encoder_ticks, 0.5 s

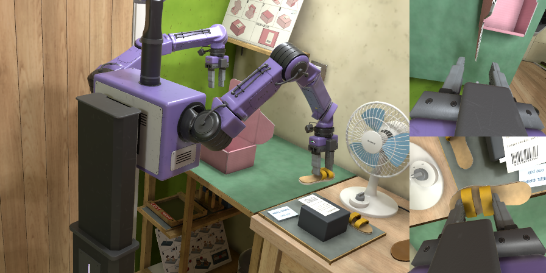R joints 144 20 -2 94 -18 -62 132, 513 -401 149, -5 -20 -98, -96 28 0, 50. L joints 107 23 79 44 -27 -120 -36, 648 215 271, -5 -14 -99, -99 15 3, 47. Torso joints 816. Base. Camera -941 -1040 864, 72 58 -38, 66 -75 10
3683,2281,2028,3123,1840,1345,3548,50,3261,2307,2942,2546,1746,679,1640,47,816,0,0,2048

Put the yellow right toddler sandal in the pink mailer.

3713,2251,2089,3198,1787,1380,3481,40,3260,2310,2942,2548,1746,680,1638,47,816,0,0,2048
